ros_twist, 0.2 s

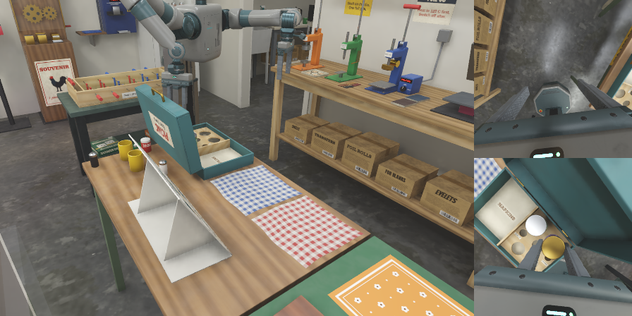R 262 -578 994, 2 -13 -99, -98 -18 0, 53. L 596 -89 1092, 0 0 -100, 0 -100 0, 128. Base. Camera 1106 -1729 1526, -37 79 -48, 90 43 2

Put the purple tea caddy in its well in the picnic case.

right_twist: {linear: {x: -0.091, y: 0.062, z: -0.200}, angular: {x: -0.14, y: -0.02, z: -0.45}}
right_gripper: {position: 0.043}
left_twist: {linear: {x: 0.000, y: 0.000, z: 0.000}, angular: {x: 0.00, y: 0.00, z: 0.00}}
left_gripper: {position: 0.128}
cmd_vel: {linear: {x: 0.000, y: 0.000}, angular: {z: 0.00}}
